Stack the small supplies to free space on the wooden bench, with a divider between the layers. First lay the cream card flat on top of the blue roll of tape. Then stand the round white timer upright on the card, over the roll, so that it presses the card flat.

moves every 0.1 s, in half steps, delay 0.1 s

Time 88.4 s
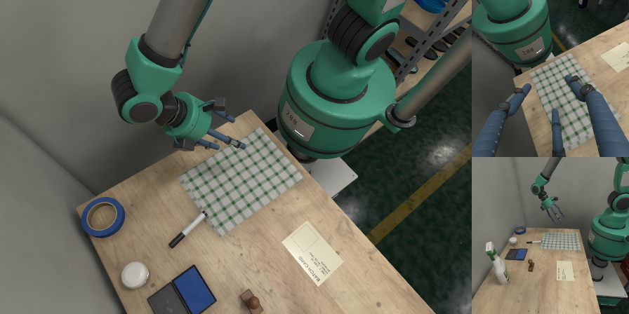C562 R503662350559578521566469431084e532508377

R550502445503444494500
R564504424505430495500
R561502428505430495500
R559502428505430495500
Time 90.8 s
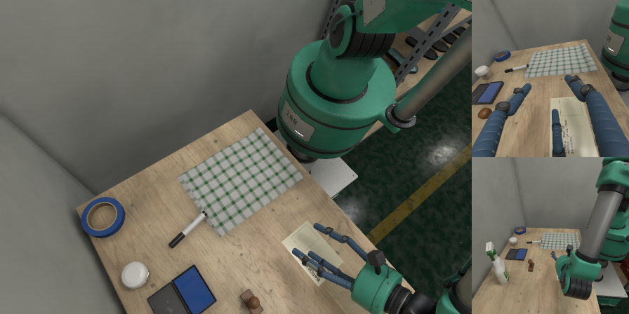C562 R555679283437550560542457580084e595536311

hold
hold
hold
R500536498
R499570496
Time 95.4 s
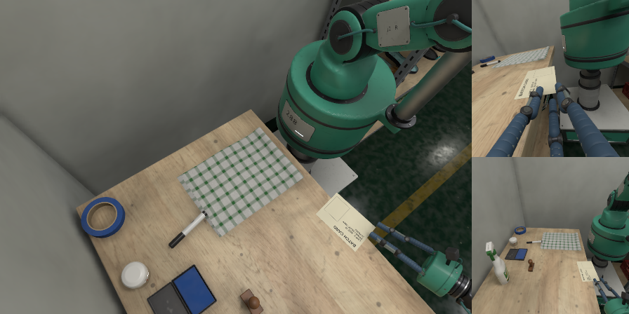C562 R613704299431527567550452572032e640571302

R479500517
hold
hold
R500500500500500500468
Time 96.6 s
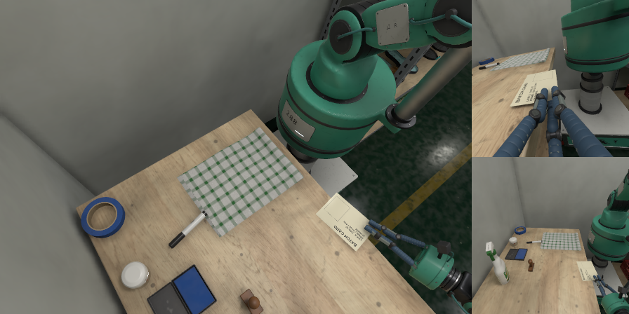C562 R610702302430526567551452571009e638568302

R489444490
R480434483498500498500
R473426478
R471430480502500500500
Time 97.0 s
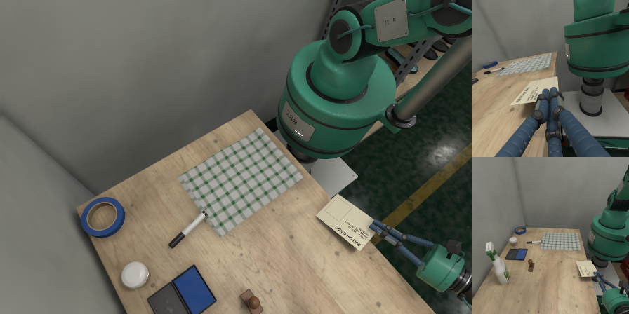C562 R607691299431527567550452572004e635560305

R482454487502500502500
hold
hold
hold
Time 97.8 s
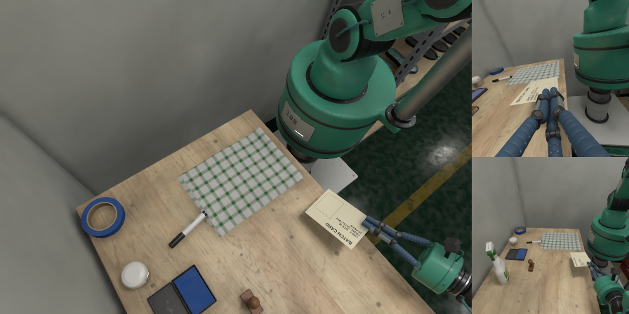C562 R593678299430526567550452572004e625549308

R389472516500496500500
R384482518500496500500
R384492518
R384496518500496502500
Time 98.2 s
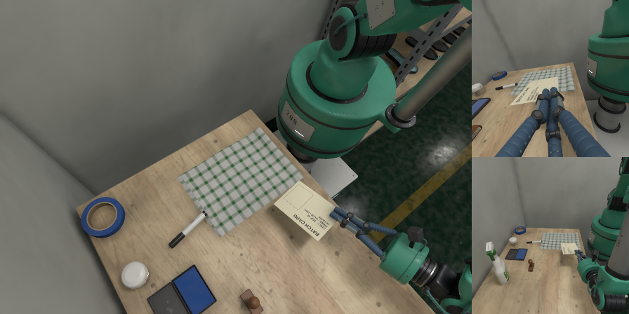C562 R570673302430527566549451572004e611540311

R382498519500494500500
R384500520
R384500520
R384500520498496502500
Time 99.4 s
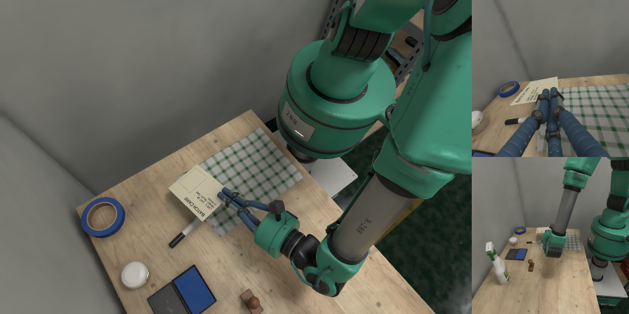C562 R498673313427527563546452575004e566536316

R384504520500494500500
R384506520
R384512518
R390512516498496502500
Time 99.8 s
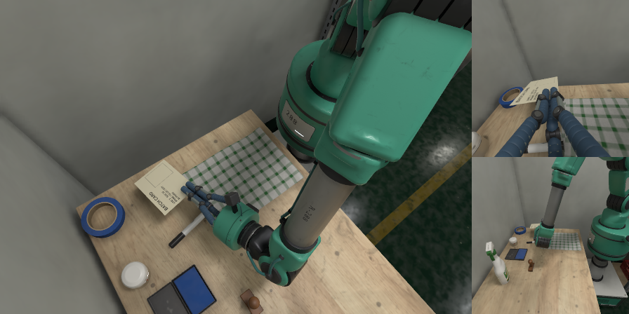C562 R474674317426528562544451575004e551537319

R430508512
R473502504
R498500498500496500500
hold
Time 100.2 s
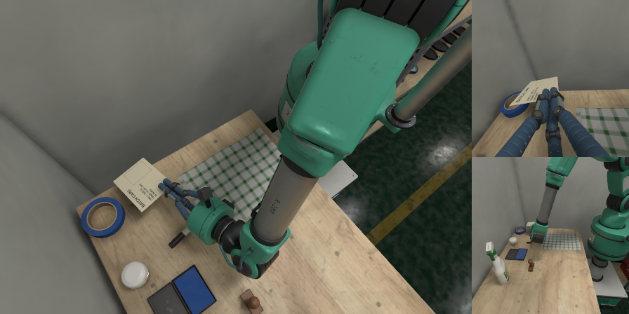C562 R462676319425528560543452576004e542539322

R496500497
R470506484
R440514467
R421518458
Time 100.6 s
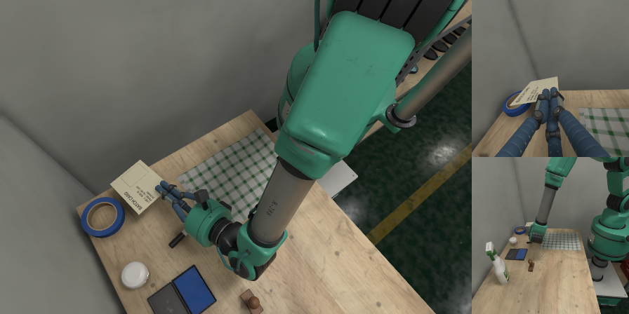C562 R457677316425528560543452576004e539541320

R421518456
R423516459
R425518457
R435526462
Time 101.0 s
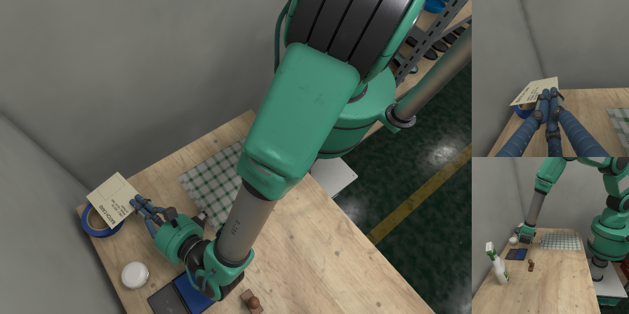C562 R443680308426528561544452576004e532548318

R449536472
R472544484
R491546495500498500510
R498542500495498495507
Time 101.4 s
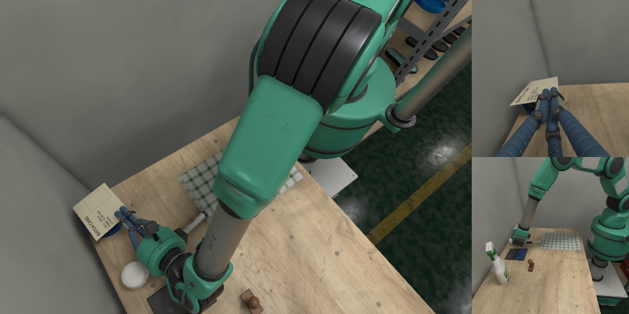C562 R434689303425528560543452576004e525559313

R500534500491498491512
R502526500488498486500
R502524498490500486505
R500520498490500488500
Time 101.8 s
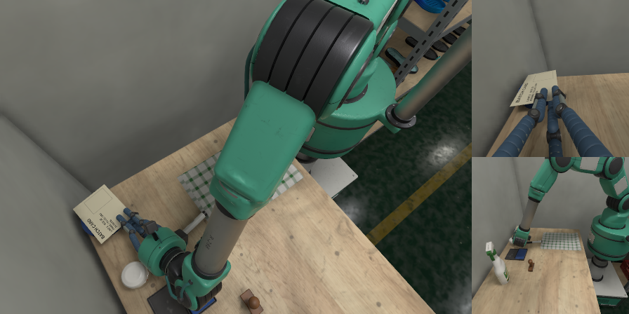C562 R434695303427536558540453579013e524559314

R500518498491500491509
R502510500
hold
hold
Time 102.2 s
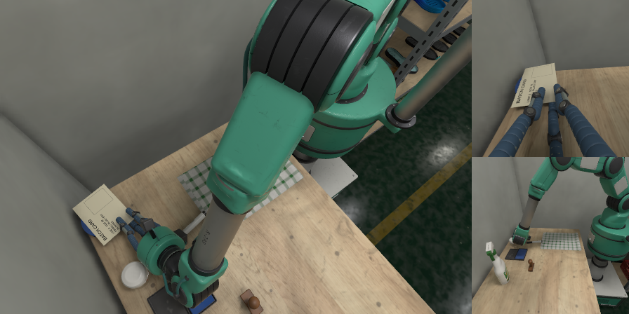C562 R434698303429542557538455581024e523557315

hold
hold
hold
R525496479
R550484459499502496511
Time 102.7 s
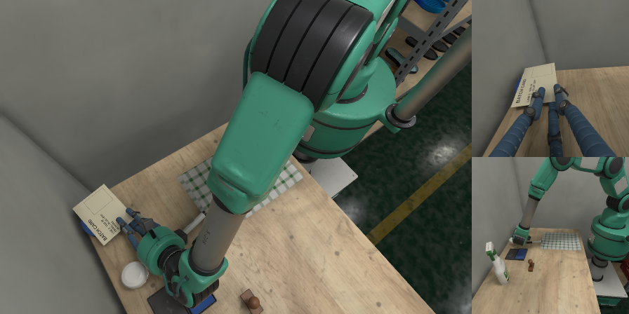C562 R435698302429542557538455581024e524557315

R550446461486514484500
R527410482472528470521
R510402485461538462500
R514424476459540462532
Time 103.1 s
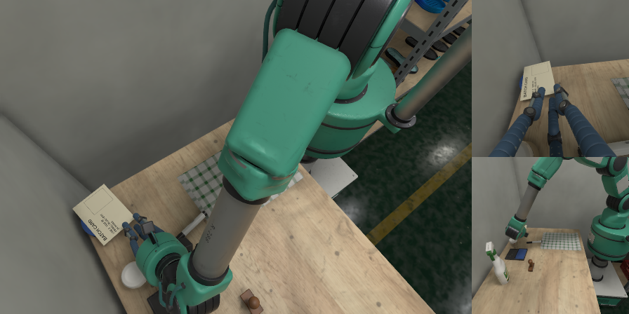C562 R443686296442558558542460582027e529546318

R511454465457540465500
R510470457454538469510
R510486447452538471500
R506494442449538472511
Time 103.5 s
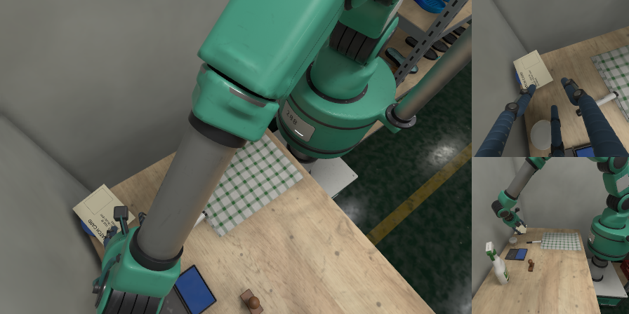C562 R445677289473584547555473579065e526533329

R507498440447538476500
R504504434446538482511
R497518423447538486500
R491530420451534489500
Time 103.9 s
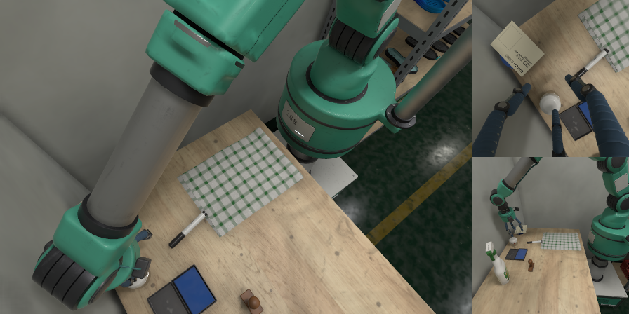C562 R447677276495598519572491568086e521529337

R494526445467522493500
hold
R498498498
hold
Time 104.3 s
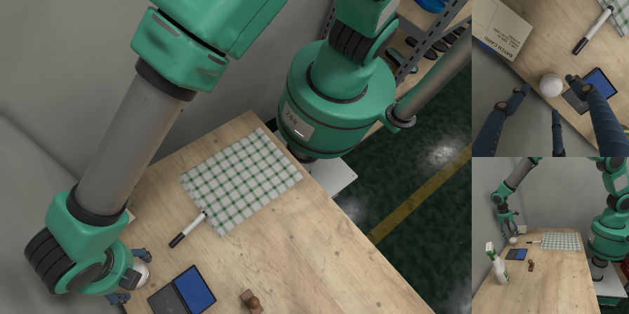C562 R446681266500600501581500559086e518531338

hold
hold
R502546500498500500497
R502590500
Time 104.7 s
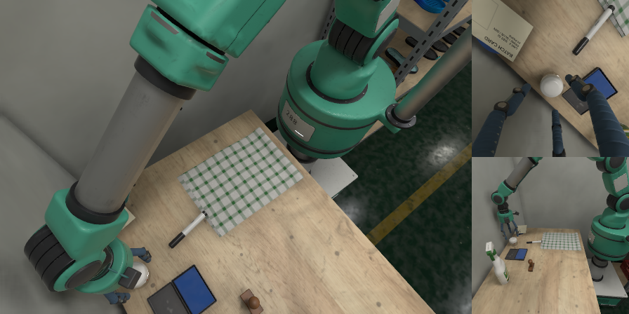C562 R445682266500600500580500559086e518530339

R502604500
R500574500500500500492
R502536500
R500516500
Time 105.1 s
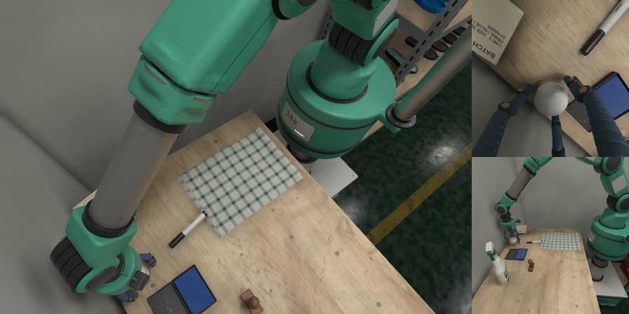C562 R446699267501600500580499559078e513539334

hold
R500498502500500502470
hold
hold
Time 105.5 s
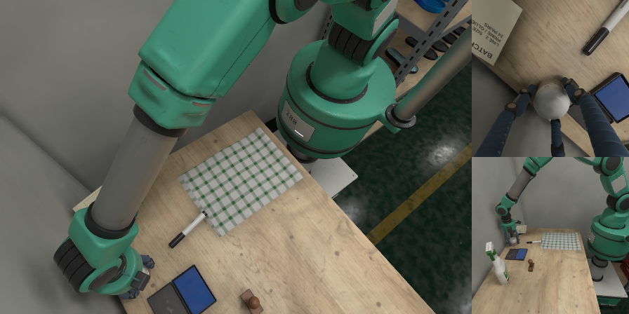C562 R446700267500600500580500559061e512540334

hold
R500496500
R500480500
R500458500
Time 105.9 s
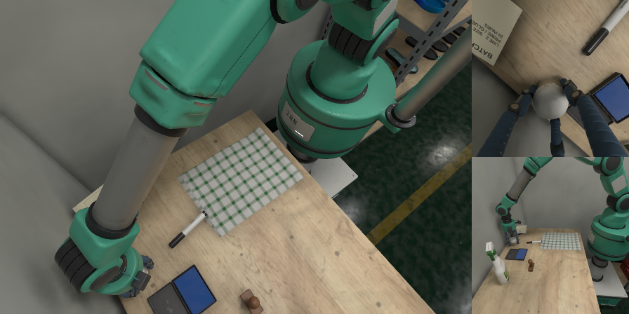C562 R446700267500600500580500559060e513540334

R500434500
R500422500
R500416500
R500418500
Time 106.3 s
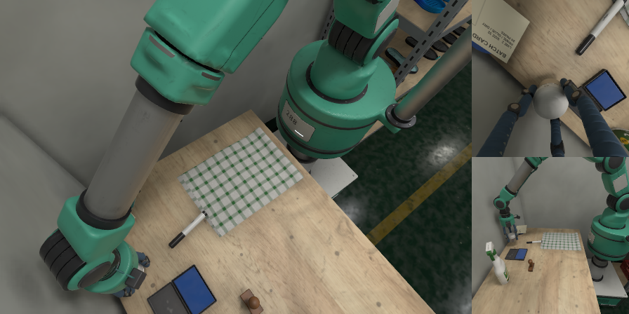C562 R446685267499600500580501559060e517532338

R500448500
hold
hold
hold
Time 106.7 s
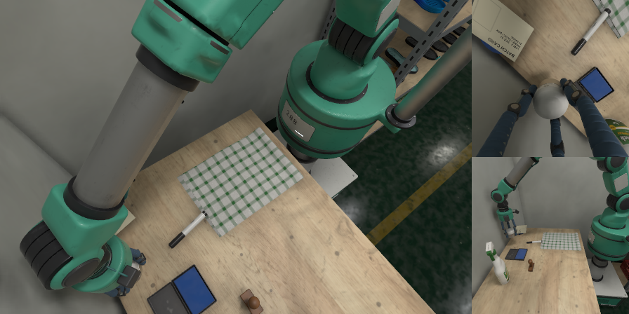C562 R446679267500600500580500559060e519529340

R475496533
R450498564
R435498584
R435498584
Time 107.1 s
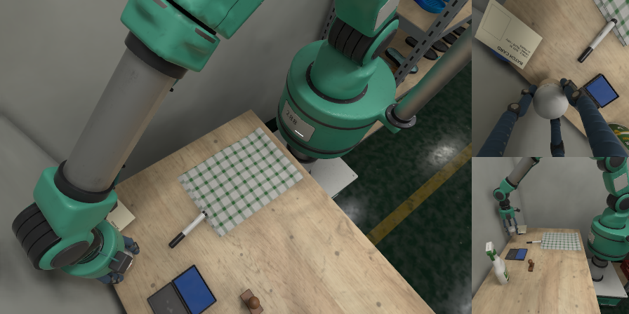C562 R439678275500600500580500560060e516528343

R438498582
R435498584
R438506580
R440520578
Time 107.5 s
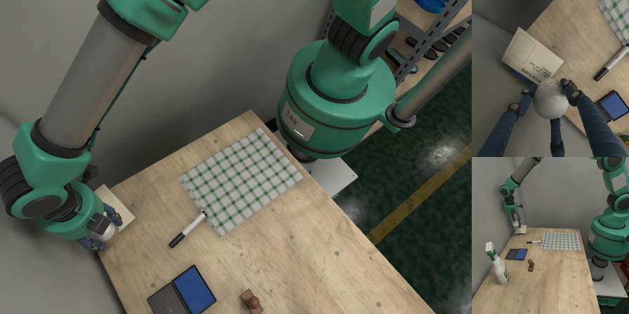C562 R425679293500600500580500559060e508528353

R446542569
R456558554
R475546533
hold
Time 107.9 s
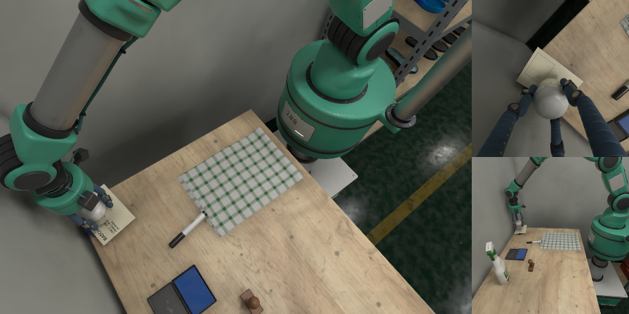C562 R415689305501600500580499559060e500534357

hold
hold
hold
hold
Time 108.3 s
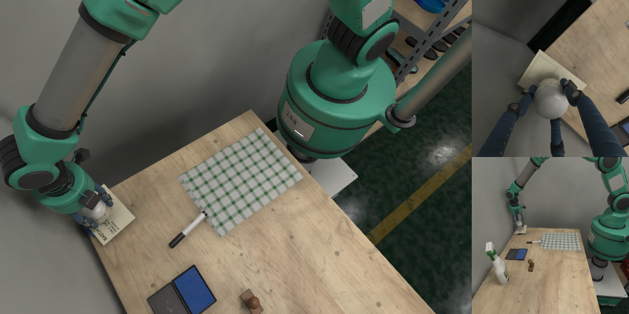C562 R415689305500600500580500559060e501534356

R500514500
R500528500
R500530500
R500516500
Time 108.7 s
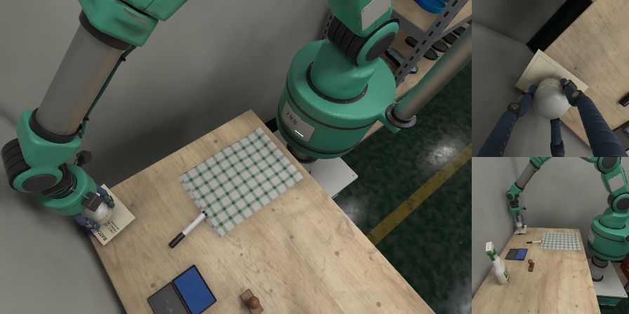C562 R415693305500600500580500559060e499536356

R500506500
hold
hold
hold
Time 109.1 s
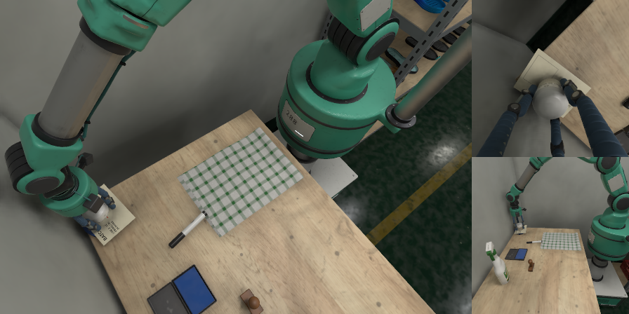C562 R415694305500600500580500559060e499537355

R502500500500500500523
hold
hold
hold
hold
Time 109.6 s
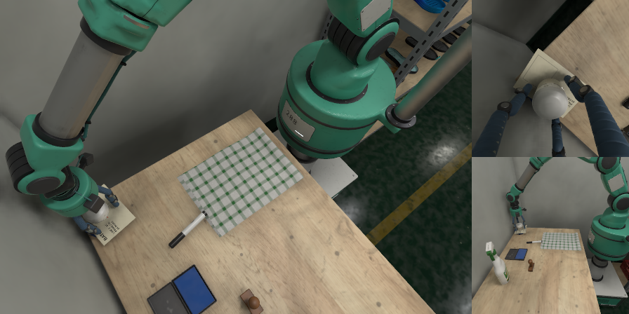C562 R416694305500600500580500559084e499537355

hold
R500492500500500500506
R500456500
R500414500500500500505
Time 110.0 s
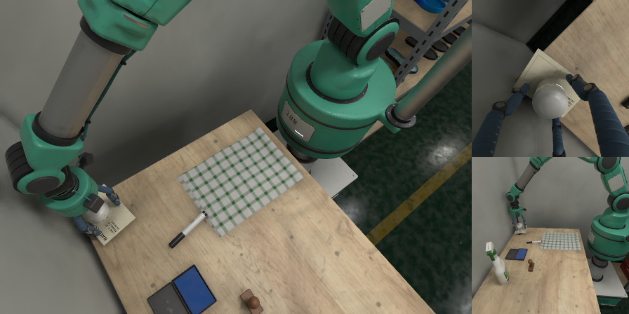C562 R416693305500600500580500559089e499537355

R500388500
R500388500500500498505
R500392500
R500396502
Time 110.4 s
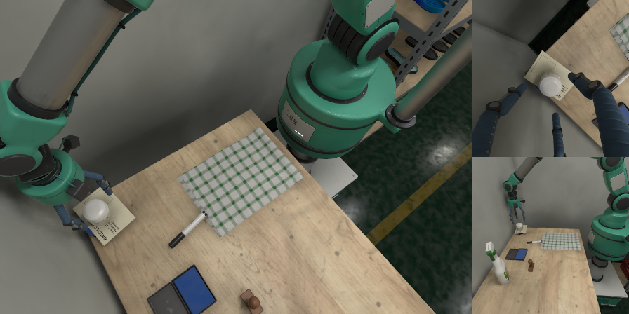C562 R416672305500600500580500559100e505527359

R500432500
hold
hold
hold
